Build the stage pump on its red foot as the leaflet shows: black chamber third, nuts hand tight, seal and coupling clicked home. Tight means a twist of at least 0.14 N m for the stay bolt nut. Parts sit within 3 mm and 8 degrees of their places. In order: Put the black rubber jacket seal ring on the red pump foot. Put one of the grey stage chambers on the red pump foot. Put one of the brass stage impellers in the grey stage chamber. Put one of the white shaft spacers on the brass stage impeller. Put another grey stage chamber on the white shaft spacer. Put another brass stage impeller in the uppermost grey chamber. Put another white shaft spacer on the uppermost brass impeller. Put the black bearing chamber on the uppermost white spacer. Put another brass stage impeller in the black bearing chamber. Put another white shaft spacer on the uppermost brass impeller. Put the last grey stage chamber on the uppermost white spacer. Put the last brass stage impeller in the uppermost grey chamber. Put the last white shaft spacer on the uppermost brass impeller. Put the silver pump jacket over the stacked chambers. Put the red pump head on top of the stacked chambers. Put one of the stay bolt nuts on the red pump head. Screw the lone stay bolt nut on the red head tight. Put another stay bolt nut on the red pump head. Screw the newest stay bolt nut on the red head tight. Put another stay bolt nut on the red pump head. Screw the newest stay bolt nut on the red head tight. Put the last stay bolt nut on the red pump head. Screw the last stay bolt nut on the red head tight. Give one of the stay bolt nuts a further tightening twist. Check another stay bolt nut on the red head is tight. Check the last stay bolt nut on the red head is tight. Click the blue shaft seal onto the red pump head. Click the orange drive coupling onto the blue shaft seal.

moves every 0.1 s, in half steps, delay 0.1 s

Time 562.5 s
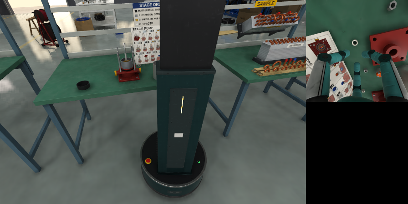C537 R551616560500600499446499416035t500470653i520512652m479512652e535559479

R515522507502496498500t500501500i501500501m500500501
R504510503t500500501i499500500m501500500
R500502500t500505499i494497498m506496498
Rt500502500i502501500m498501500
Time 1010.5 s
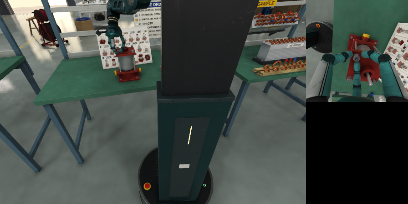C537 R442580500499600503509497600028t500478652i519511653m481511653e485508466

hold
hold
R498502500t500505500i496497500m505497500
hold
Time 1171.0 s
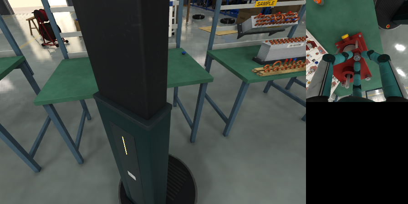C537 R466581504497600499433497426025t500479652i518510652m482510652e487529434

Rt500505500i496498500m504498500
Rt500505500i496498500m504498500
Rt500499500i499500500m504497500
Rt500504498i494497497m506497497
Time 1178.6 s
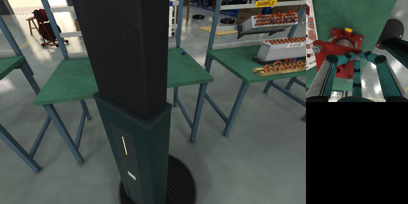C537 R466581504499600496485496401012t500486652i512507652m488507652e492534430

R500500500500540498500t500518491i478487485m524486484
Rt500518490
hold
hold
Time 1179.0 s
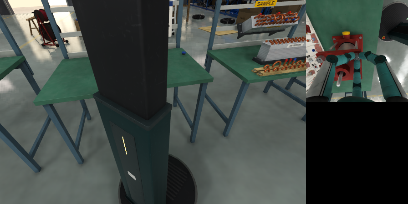C537 R466581504499600497461497408012t500485652i512507652m488507652e490532431

R502500500500498500500t500509496i488493494m513492493
R502500500500496500500t500500501i499500500m501500500
R502500500500496500500t500499500i501500500m499500500
R500500500500492500500t500499499i501501499m499501499
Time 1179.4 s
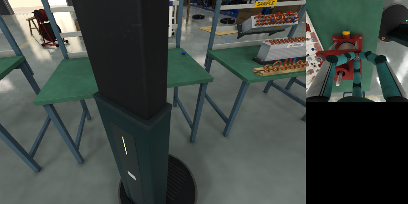C537 R466581504499600497464497407015t500484653i513508653m487508653e490532431

R500500500500480500500t500498499i501501499m499501499
R500500500500470500500t500498500i502501500m498501500
R500500500500476500500t500495500i505503500m495503500
Rt500497501
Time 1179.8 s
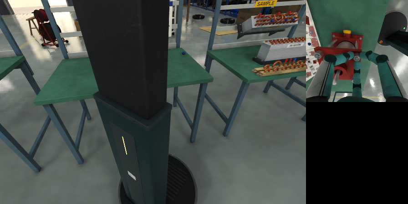C537 R467581504500600497479497402019t500482652i515509652m485509653e491533430

hold
R500500500t500499500
Rt500503500i498499501m503498500
Rt500505500i497498501m504497500
Rt500505500i496498500m505497500
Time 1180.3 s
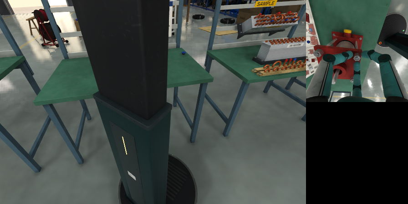C537 R466581504500600497481497402026t500479652i519511652m481511653e491533430

Rt500505500i495497500m505497500
Rt500505500i495497500m505497500
Rt500500499i495497500m502499500
Rt500502499i499499499m502499499
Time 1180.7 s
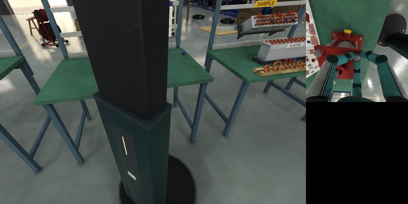C537 R466581504499600497481497402015t500485653i514508653m486508653e491533430

Rt500509496i490494494m511494494
Rt500515493i484491490m518490489
Rt500515492i483490489m518489488
R500498500500502500500m518489489
R500498500500516500500t500514493
R500498500500534500500t500515492i482490489m519489488
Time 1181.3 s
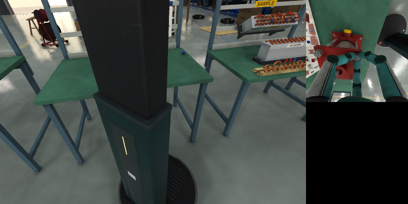C537 R466581504499600497480497402012t500486652i512507652m488507652e491533430

R500500498500562500500t500517491i480488487m521488486
R500500500500578500500t500519490i478487485m523486484
R500498500500558500500i477486484m524486483
Rt500520489
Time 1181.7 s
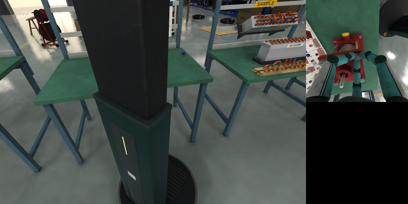C537 R466581504498600497445497417012t500486652i513507652m487507652e488530433

R500500498500506500500m525485483
hold
Rt500514493i481489488m520488488
R497500495498498500500t500504498i493496497m507496497
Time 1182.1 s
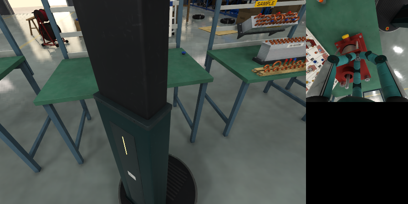C537 R467581505498600498436497423012t500488652i514508652m487508653e487529434

R497500493498494500500t500498500i499500500m499500500
R499500494500492500500t500497500i500500499m499501500
R499500496500490500500t500498500i501500500m499501500
R498500498500478500500t500498500i502501500m499501500
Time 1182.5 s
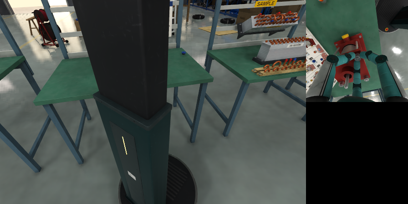C537 R467581505498600497439497421017t500485652i515509653m485509654e487530434

R498500500500468500500t500495500i505503500m496502499
R500500500500476500500t500494500i504502500
Rt500496500
hold
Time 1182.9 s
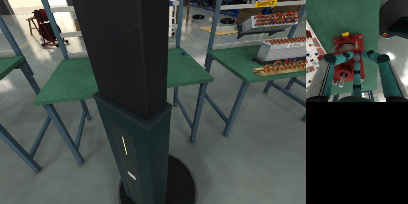C537 R466581504499600497453497412026t500479652i519511653m482510653e489531432

hold
R500486500
R500472500
R500462500
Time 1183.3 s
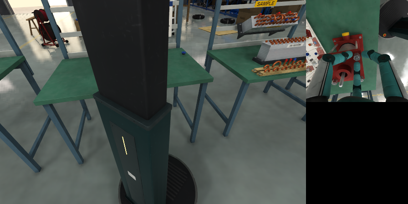C537 R466580504499600497453497412028t500478652i519511653m481511653e489531432

R500462498
R500476500
R500492500
hold
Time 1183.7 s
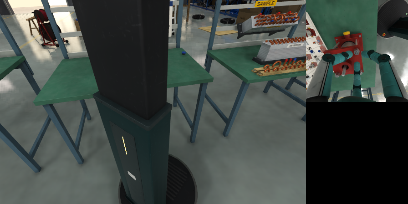C537 R466573504498600497453497412028t500478652i519511653m481511653e488530433

hold
R509494508t500499500
R523488519502502500500
R548486538504506501500
R568488552504508501500
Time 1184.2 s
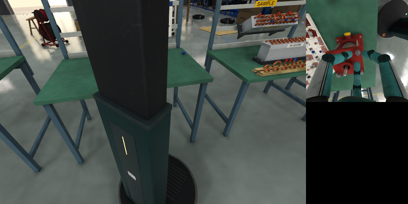C537 R468572506499600498453497412029t500477652i519511653m481511653e489530434

R564492549504508501500
R547494533
R523496517502502500500
hold
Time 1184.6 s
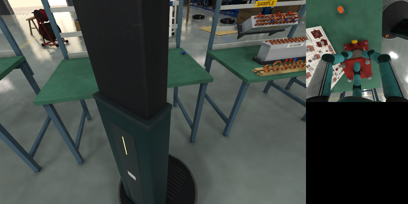C537 R481570515498600500448499414029t500477652i519511653m481511653e494527439

hold
hold
hold
B505500508
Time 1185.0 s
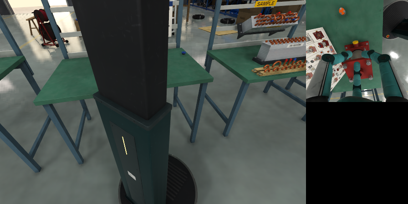C537 R481570516498600500448499415029t500477652i519511653m481511653e494527440

B514500521
R500500502 B525501538
B534502552
R501504506 B541502562
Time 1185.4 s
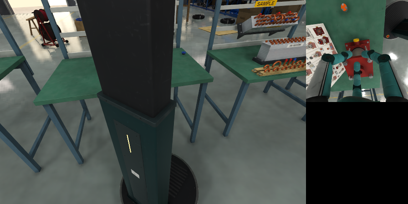C537 R476569518498600501453500412029t500477652i519511653m481511653e494527443

B545503568
R498502502 B548503573
B548503573
B545503569
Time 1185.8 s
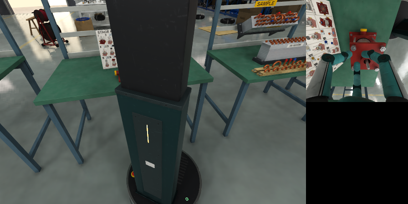C537 R458570526498600500471499404029t500477652i519511653m481511653e489527456

B541503563
B534502551
B525501537
R503498496 B515501522
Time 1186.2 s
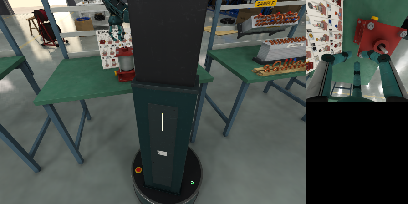C537 R439570531498600499489499401029t500477652i519511653m481511653e483527467

hold
R503496494
hold
hold
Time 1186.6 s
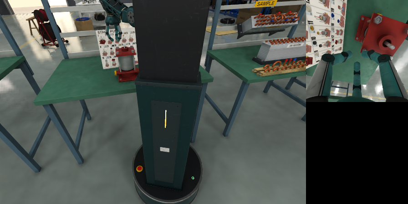C537 R436570531498600499493499400029t500477652i519511653m481511653e482527469

hold
hold
hold
hold
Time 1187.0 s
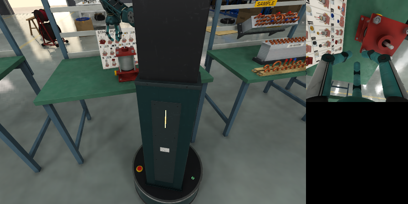C537 R436570531498600499493499400029t500477652i519511653m481511653e482527469

R501500486500496500500
R503502476500490500500
R504510468500488502500
R504516466500488502500
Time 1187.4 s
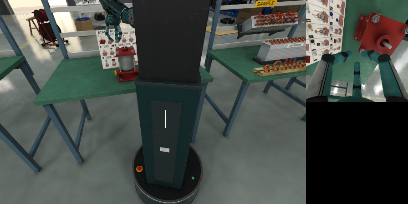C537 R436570528498600499496499400029t500477652i519511653m481511653e483529468

R505522474500492502500
R503524484
R501518494
hold
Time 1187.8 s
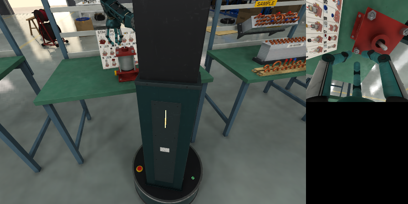C537 R437574523497600499502499400029t500477652i519511653m481511653e486533463

hold
hold
R502502502500488500500
R504504503500474500500
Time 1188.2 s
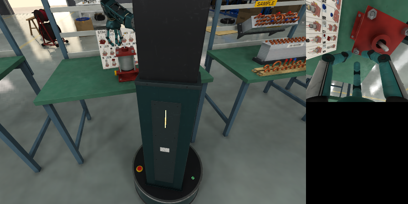C537 R437575523497600499502499400029t500477652i519511653m481511653e486533463

R505506505500458500500
R505508507498450500500
R503514507498462500500
R502520502500480500500
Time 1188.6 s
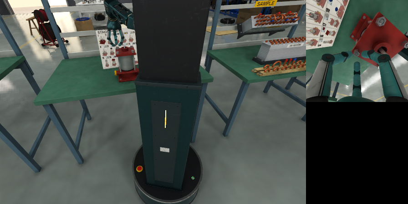C537 R437576524498600498529498404029t500477652i519511653m481511653e489534464

R502520500
R500516500
R500510500
hold
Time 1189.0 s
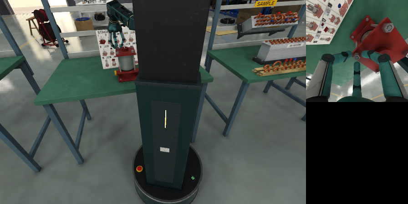C537 R438580524498600497537498407029t500477652i519511653m481511653e491535463

hold
hold
Rt500505500i495497500m504497500
R500500498
Rt500505500i495497500m505497500
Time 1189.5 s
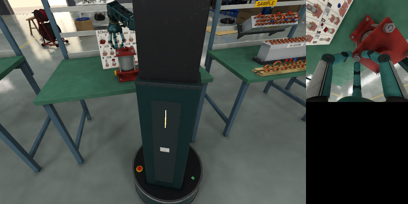C537 R438581524498600497537498407027t500478652i518511653m481511653e491535463

Rt500505500i495497500m505497500
Rt500505500i495497500m505497500
Rt500501500i495497500m503499500
Rt500504498i494497497m506497497
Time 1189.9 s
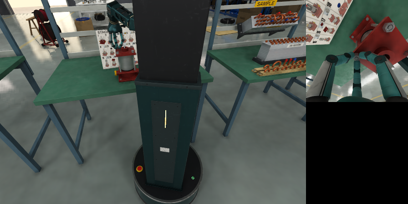C537 R438581524498600497537498407015t500484653i513507653m486508653e491535463

Rt500512494i485492490m515491491
Rt500515492i482490487m519489488
Ri483490489m518490489
R500500500500512500500t500513493
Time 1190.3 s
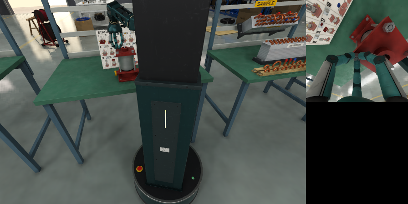C537 R438581524498600497537498407011t500485652i511506652m487507653e491535463

R500500500500538500500
R500500500500564500500
R500500500500584500500t500515492i481489487m520488487
R500500500500572500500t500517491i479488486m522487485
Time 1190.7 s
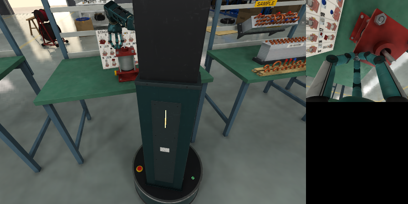C537 R438581524497600498505498400012t500484652i511506652m487508653e489534463

R498500502500538500500t500520489i478487484m525485482
R495498505500512500500i480489486
Ri481489487m525485483
Rm525485483
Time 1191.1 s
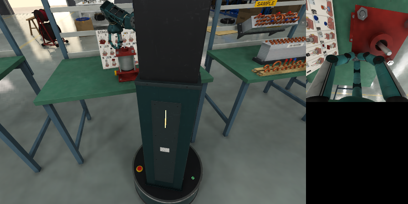C537 R438581523497600498480498402011t500484652i509505651m486508653e485532464

R495498507502498500500t500510495i490494494m513492492
R495500507502496500500t500499500i499500500m501500500
R495500505500494500500i501500500m499500500
R495500505500492502500t500499500i501500500m499500500
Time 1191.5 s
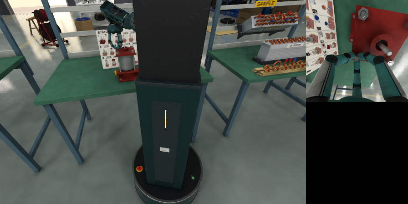C537 R438581524497600499482498402014t500483653i510506652m485509653e485532464

R495500505500484502500t500499499i501501499m499501499
R497500504500472500500t500498500i501500499m499501500
R498500502500470500500t500495500i506503499m496502499
Rt500496500i506504499
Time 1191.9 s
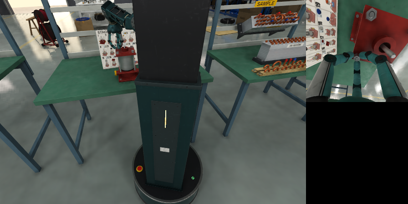C537 R438581524497600498496498400020t500481652i514508652m483510653e486533464

Rt500498500i506504500m498501500
Ri503501501
hold
R500500498500476500500
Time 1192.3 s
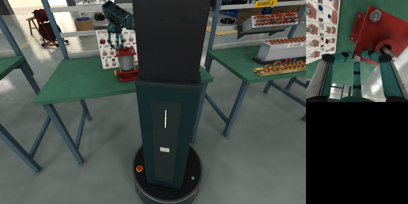C537 R437581524497600498500498400028t500478652i520511652m480511653e487533464

R500500498500436500500
R502500500502428500500
R502498502502460500500
hold
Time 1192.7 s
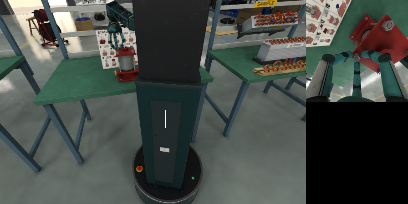C537 R438581524498600498537499407028t500478652i520511652m481511653e490535463

hold
hold
Rt500505500i496498500m505497500
hold
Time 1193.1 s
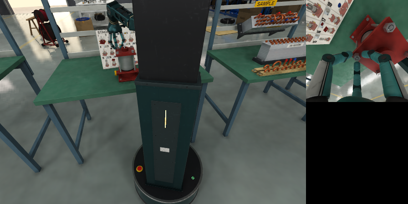C537 R437581524498600498538498407028t500478652i519511652m481511653e491535463

Rt500505500i496497500m505497499
Rt500505500i496497500m505497499
Rt500505500i496497500m505497500
Rt500499500i495497500m501500500
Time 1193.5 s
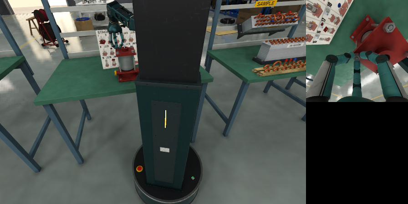C537 R437581524498600498538499407016t500484653i514508653m486508653e491535463

Rt500499500i498499500
Rt500509496i491495495m510494494
Rt500515493i484491490m518490490
Rt500515493i483490489m519489489
R500500500500514500500
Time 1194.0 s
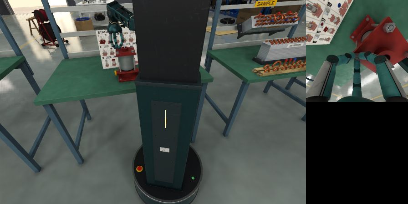C537 R437581524498600497538498407012t500486652i512507652m488507652e491535463

R500500498500538500500
R500500498500564500500
R500500498498584500500t500516492i482490488m520489488
R502500500500574500500t500518490i479488486m522487485
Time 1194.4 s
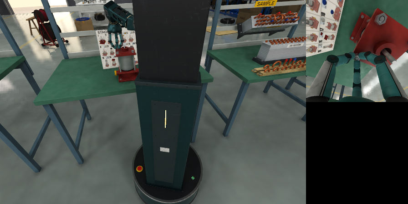C537 R437581524497600498506498400012t500485653i512507652m488507652e488534463

R500500500500540500500t500521489i477487484m525486483
hold
Ri481489486
Rt500521488i482490487
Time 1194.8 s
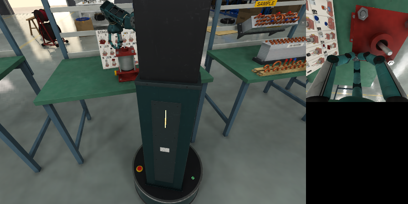C537 R438581524497600499480498402012t500485653i509505651m486508653e485532464

Rt500511495i490495494m514492492
R495500503500496500500t500499500i499500500m501500500
R495500503500494500500t500499500i501500500m499500500
R495500503500492500500t500499500i501501500
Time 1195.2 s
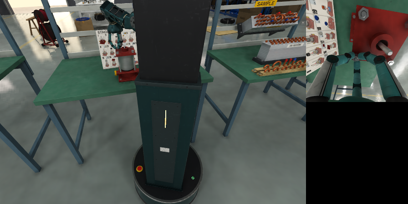C537 R438581524497600498481498402015t500484653i511506652m485509654e485532464

R495500503502484500500t500499499i501501499m499501499
R496500501500470502500t500498499i501501499m498501499
R498500500500470502500t500494499i505503499m495503499
R500500500500484500500t500495500i506504500m497502500
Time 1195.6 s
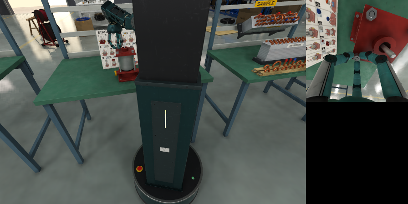C537 R438581524497600498496498400020t500481652i514508652m483510653e486533464

Rt500498500i506503501
Ri503501501
Rm501500500
R500492500
R500478500
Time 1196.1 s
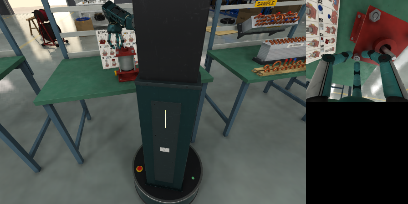C537 R437581524497600498500498400028t500478652i520511652m480511653e487533464

R500466500
R500462500
R500468500
hold
